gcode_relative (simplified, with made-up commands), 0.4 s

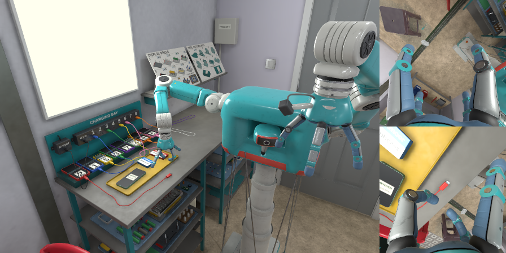R 280 -418 103, 0 0 -100, 8 100 0, 25, tips 0 -19 111, 96 0 109, 0 19 111, -96 0 108. L 540 218 487, 0 -1 -100, 0 -100 1, 126, tips 0 73 123, 73 0 123, 0 -73 123, -73 0 123. Base. Camera 1021 237 741, -75 -51 -42, -56 83 -2

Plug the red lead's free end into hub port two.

T1 G91 G1 X1.2 Y1.8 Z-13.0
T2 G91 G1 X-0.5 Y0.0 Z0.2
M100 (base) 0.3 0.0 0.0
